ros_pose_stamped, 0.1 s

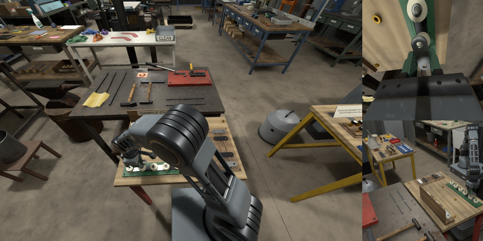R 309 369 95, 0 -1 -100, -100 0 0, 28. Base. Camera 18 164 724, 66 -3 -75, -4 -100 0
pose: {position: {x: 0.3093, y: 0.3693, z: 0.0948}, orientation: {x: 0.708, y: -0.706, z: 0.004, w: 0.005}}
gripper: {position: 0.0284}
base: {forward: 0.0000, left: 0.0000, turn_left: 0.000}

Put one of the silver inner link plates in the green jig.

pose: {position: {x: 0.3077, y: 0.3767, z: 0.0870}, orientation: {x: 0.708, y: -0.706, z: 0.002, w: 0.003}}
gripper: {position: 0.0169}
base: {forward: 0.0001, left: 0.0000, turn_left: 0.000}
